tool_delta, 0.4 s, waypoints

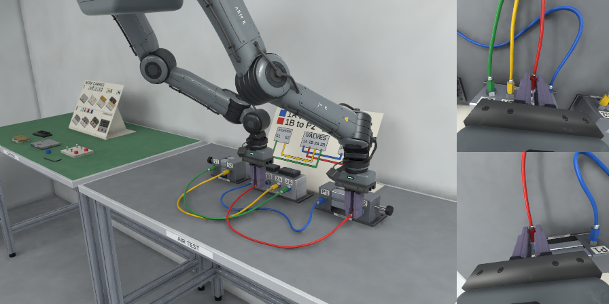R 317 532 1079, -1 100 -1, -71 0 70, 13. L 71 532 1322, 0 100 0, -70 0 71, 13. Base. Camera 591, -2 30 95, 100 5 0

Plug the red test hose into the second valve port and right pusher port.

R487501506500499501487 L488498506500500498487 B500500500
